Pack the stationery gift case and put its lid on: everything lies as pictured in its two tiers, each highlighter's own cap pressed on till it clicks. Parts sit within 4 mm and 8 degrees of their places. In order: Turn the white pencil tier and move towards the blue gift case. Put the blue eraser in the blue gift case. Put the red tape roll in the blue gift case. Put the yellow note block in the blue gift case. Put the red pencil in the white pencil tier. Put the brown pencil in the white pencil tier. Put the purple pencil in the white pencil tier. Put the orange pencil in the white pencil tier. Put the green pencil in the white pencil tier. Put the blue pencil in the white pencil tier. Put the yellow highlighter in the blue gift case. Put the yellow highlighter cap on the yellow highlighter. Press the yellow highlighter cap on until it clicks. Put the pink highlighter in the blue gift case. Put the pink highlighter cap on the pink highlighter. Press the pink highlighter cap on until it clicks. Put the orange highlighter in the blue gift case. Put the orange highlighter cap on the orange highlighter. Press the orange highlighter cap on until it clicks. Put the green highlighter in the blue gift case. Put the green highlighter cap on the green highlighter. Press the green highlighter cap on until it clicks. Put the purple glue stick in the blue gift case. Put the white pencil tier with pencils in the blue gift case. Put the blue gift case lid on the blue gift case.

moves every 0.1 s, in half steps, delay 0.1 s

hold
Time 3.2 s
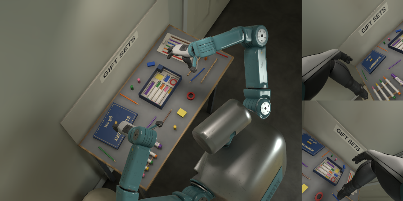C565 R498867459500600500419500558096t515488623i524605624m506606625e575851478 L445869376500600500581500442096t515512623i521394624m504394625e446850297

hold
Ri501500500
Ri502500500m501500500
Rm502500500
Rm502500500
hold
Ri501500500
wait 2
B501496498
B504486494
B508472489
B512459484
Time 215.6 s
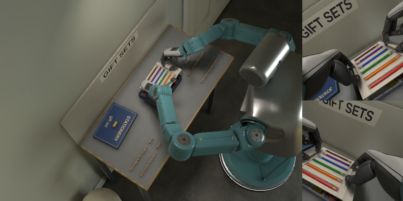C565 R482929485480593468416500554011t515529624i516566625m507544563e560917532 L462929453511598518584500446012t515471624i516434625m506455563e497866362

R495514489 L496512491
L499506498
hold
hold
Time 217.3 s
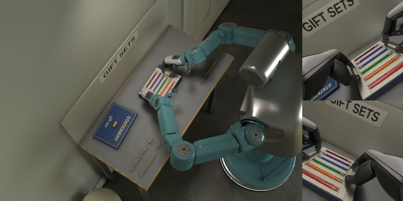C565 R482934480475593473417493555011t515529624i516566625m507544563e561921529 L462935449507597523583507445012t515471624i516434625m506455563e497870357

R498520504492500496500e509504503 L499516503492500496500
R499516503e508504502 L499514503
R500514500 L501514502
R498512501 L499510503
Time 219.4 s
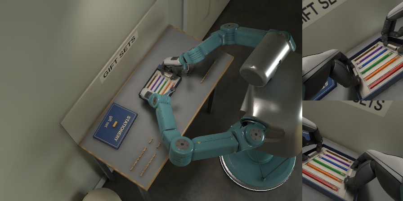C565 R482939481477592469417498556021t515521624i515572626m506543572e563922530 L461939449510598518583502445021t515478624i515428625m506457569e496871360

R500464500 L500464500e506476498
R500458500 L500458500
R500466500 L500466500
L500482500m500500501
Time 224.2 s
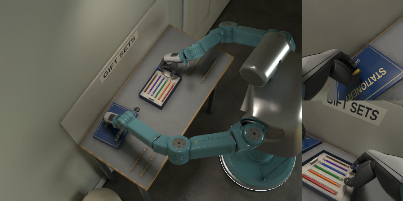C565 R482930481477592469417498556021t515521624i516572626m507543574e560918530 L416942417500600500589500454026t515473625i524432626m507433625e494878364

L500502500
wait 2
Lt500494500i500506500m500505500
hold
Lt500494500i500506500m500505500
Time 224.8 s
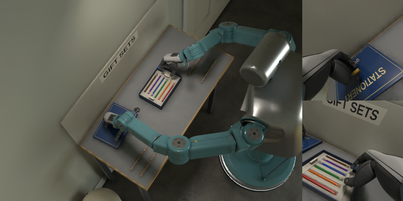C565 R482930481477592469417498556021t515521624i516572626m507543574e560918530 L416943417500600500589500454024t515473625i524433626m507434625e494879364

Lt500495500i500506500m500505500
Lt500495500i500506500m500505500
Lt500495500i500506500m500505500
Lt500500499i500502500m500505500
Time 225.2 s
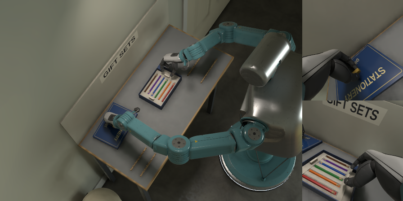C565 R482930481477592469417498556021t515521624i516572626m507543574e560918530 L416943417500600500589500454010t515466625i524441626m507441625e494879364

Lt500490497i499506498m499504498
Lt503472488i497514494m499511494
Lt506458477i496521490m498517489
R507494503 L500492500t507456473i495522488m498519488
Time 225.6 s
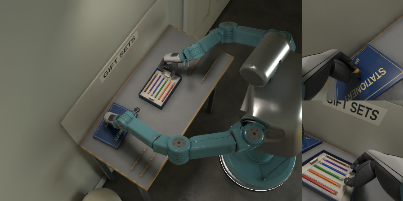C565 R482930481477592469417498556021t515521624i516572626m507543574e560918530 L416943417500600500589500454006t515465624i524444626m507443625e494879364

R516486509 L500476500i497523488m497520488
R529472514 L506456506t507456474
R542460520 L517442515t506457474
R554446527 L536438536
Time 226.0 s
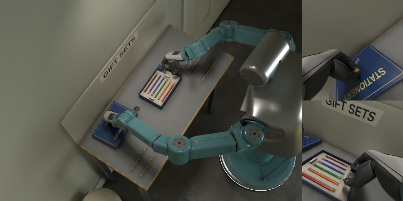C565 R485927483477592469417498556021t515521624i516572626m507543574e561918532 L416938418500600500589500454005t515463624i523443625m507443625e494877363

R563440533e518472538 L560448558499502498500e508452502
R562442531e518464541 L580462577496504498500e509450511
R551450526e517460539 L590474584496504498500e506456520
R535464517e514462532 L591484586496504498500e504464528
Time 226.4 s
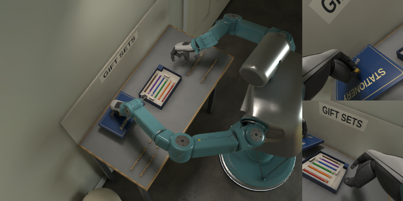C565 R499914489477592469417498556021t515521624i516572626m507543574e566911541 L430927431501600499588499452005t515463624i523443625m507443625e496865364

R520480508e512470521 L591492586498504497500e504468538
R508492504e506482513 L592494588499504498500e504472545
L592498588499504498500e502478554
R500500500 L589500587498506497500e505478562
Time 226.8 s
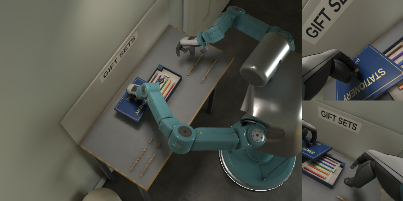C565 R502910491477592469417498556021t515521624i516572626m507543574e567906544 L447925447502600497587497450005t515463624i523443625m507443625e497860371

L586502582
L576504572497504499500
L560506558
L541504540499502498500
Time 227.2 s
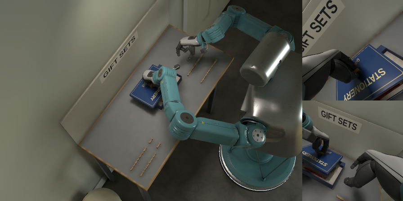C565 R502910491477592469417498556021t515521624i516572626m507543574e568906544 L467926466502600495585495447005t515463624i523443625m507443625e498856386

L524502522
L511500509
hold
hold
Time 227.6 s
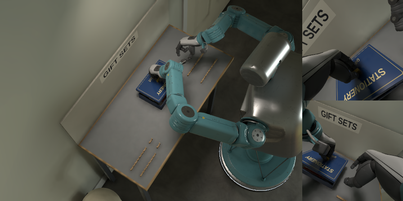C565 R502910491477592469417498556021t515521624i516572626m507543574e568906544 L472926470503600494584494447005t515463624i523443625m507443625e499856389

hold
L501510502497496502500
L501518504495492503500e507494522
L501520502e505496518
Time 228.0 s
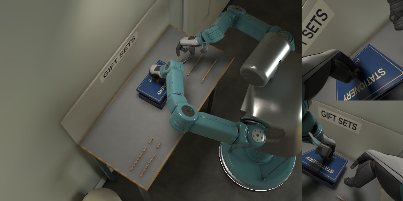C565 R502910491477593469417498556021t515521624i516572626m507543574e568906544 L472928470502600493585494448005t515463624i523443625m507443625e499856390

L501514494498498501500e499502503
L502506489t508457475i496523489m498521488
L506504487
L504504488503500501500
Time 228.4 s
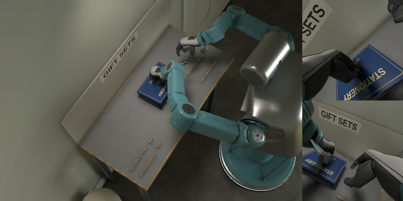C565 R502910491477592469417498556021t515521624i516572626m507543574e567906544 L472930469502600492586495450005t515463624i523443626m506443625e499856391

L502506489506500501500
L501506490506500501500
L501506494507500503500
L502508496507500503500
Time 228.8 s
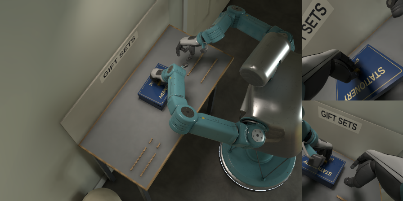C565 R502910491477592469417498556021t515521624i516572626m507543574e567906544 L473931467500600496586498449005t515463624i522443626m506443625e498857387

L503508493507500503500
L502510496507500503500
L501514497506500501500
L502520499
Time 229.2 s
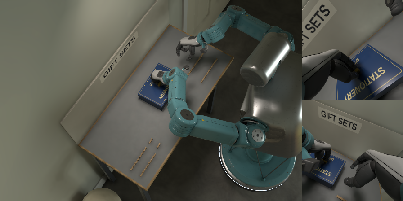C565 R503910491477592469417498556021t515521624i516572626m507543574e567906544 L473932467498600501586503449005t515463624i522443626m506443625e498857385

L500524500
L500526500
L500528500t507458474i496524488
hold
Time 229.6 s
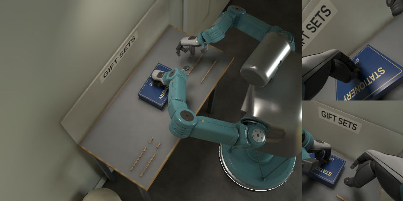C565 R503910491477592469417498556021t515521624i516572626m507543574e567906544 L473932467498600503586503449005t515463624i522443626m506443625e498858385

hold
L502528499497500499500
hold
hold
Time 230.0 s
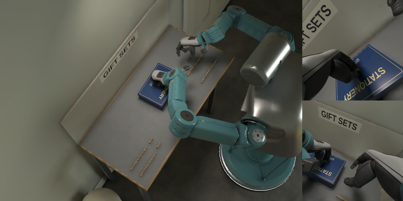C565 R503910491477592469417498556021t515521624i516572626m507543574e567906544 L473932467497600502586504450005t516463624i525443626m506443625e498858385

hold
L501520502
L501512502
L503502501
